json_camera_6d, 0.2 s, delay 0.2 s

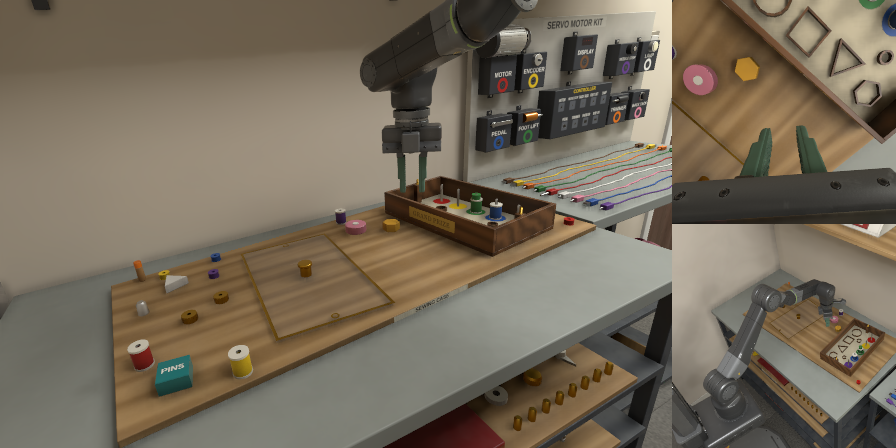R 156 -78 790, 9 92 38, 97 1 -24, 27. Base. Camera 381, -9 -92 -38
{"arm": {"position": [0.156, -0.078, 0.790], "rotation": [0.228, -0.386, 0.894, 0.970, 0.007, -0.244], "gripper": 0.027}, "base": [0.000, 0.000, 0.000]}

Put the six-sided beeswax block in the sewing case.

{"arm": {"position": [0.156, -0.078, 0.790], "rotation": [0.228, -0.386, 0.894, 0.970, 0.007, -0.244], "gripper": 0.027}, "base": [-0.001, 0.106, -0.108]}
